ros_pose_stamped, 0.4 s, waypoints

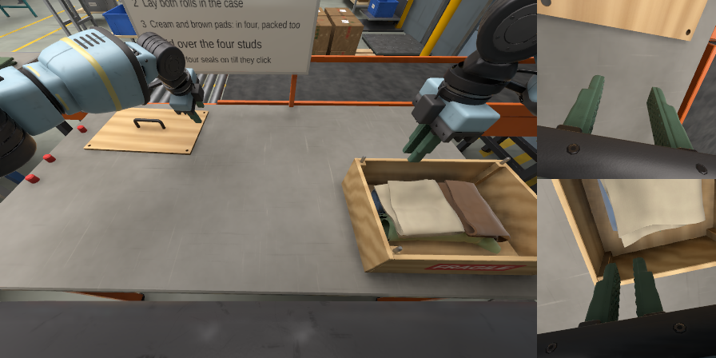R 473 -291 204, -1 0 -100, -100 2 1, 15. L 735 223 119, 41 -2 -91, 91 -6 41, 45. Base. Head 0 53. Camera 197 1 479, 60 0 -80, 0 -100 0
right_pose: {position: {x: 0.4726, y: -0.2905, z: 0.2038}, orientation: {x: 0.701, y: -0.714, z: -0.004, w: 0.005}}
right_gripper: {position: 0.0152}
left_pose: {position: {x: 0.7351, y: 0.2234, z: 0.1189}, orientation: {x: 0.714, y: 0.668, z: 0.145, w: 0.152}}
left_gripper: {position: 0.0448}
base: {forward: 0.0000, left: 0.0000, turn_left: 0.000}
head: {pan: 0.001, tilt: 0.925}

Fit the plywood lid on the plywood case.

right_pose: {position: {x: 0.4722, y: -0.2909, z: 0.2041}, orientation: {x: 0.695, y: -0.719, z: -0.002, w: 0.005}}
left_pose: {position: {x: 0.7345, y: 0.2230, z: 0.1193}, orientation: {x: 0.714, y: 0.668, z: 0.145, w: 0.152}}
base: {forward: 0.0104, left: 0.0647, turn_left: -0.002}
head: {pan: -0.007, tilt: 0.925}
